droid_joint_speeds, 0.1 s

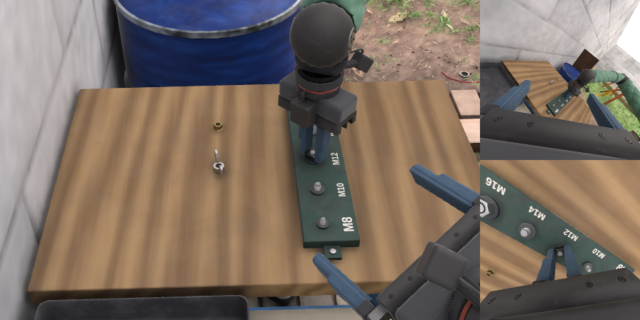R joints 113 64 -119 121 94 -78 20, 647 -338 886, 0 0 -100, -57 82 0, 18. L joints 48 29 -24 118 -94 64 11, 726 32 1135, 26 -94 -23, -86 -33 40, 110. Torso joints 560. Camera 931 389 1575, -16 -72 -68, -97 24 -1

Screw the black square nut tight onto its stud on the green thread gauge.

[0.14, -0.04, -0.17, 0.01, 0.02, 0.08, 1.02, 0.69, 0.00, 0.00, 0.00, 0.00, 0.00, 0.00, 0.00, 0.00, 0.001]
